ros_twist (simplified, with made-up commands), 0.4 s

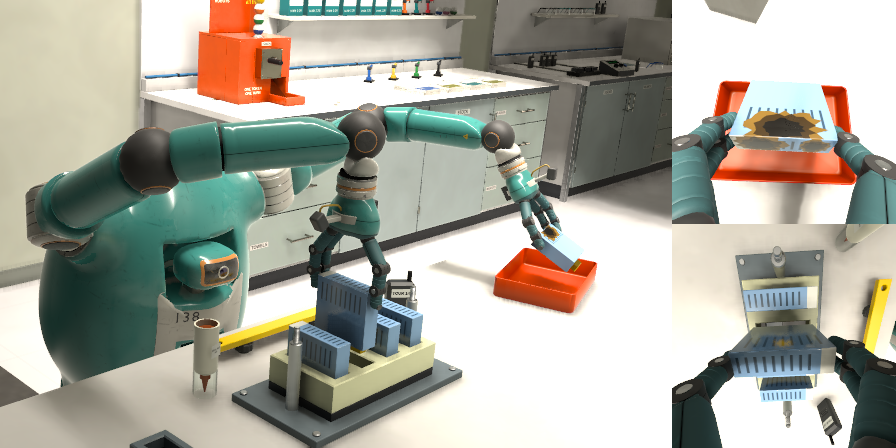R 511 -25 181, 0 0 -100, -100 0 0, 95, tips 0 -58 146, 12 55 147, -12 55 146. L 449 674 117, 53 17 -83, 29 -96 -1, 95, tips 0 57 146, 12 -56 147, -12 -56 146. Base. Camera 1349 -989 676, -64 71 -30, 72 69 7

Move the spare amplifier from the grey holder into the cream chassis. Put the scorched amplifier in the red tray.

right_twist: {linear: {x: 0.002, y: -0.002, z: -0.046}, angular: {x: 0.00, y: 0.00, z: 0.00}}
right_gripper: {position: 0.081}
right_thumb: {thumb_x: 0.000, thumb_y: 0.000, thumb_z: 0.000}
right_index: {index_x: 0.000, index_y: 0.000, index_z: 0.000}
right_middle: {middle_x: 0.000, middle_y: 0.000, middle_z: 0.000}
left_twist: {linear: {x: 0.021, y: 0.011, z: -0.033}, angular: {x: 0.00, y: 0.00, z: 0.00}}
left_gripper: {position: 0.081}
left_thumb: {thumb_x: 0.000, thumb_y: 0.000, thumb_z: 0.000}
left_index: {index_x: 0.000, index_y: 0.000, index_z: 0.000}
left_middle: {middle_x: 0.000, middle_y: 0.000, middle_z: 0.000}
cmd_vel: {linear: {x: 0.000, y: 0.000}, angular: {z: 0.000}}
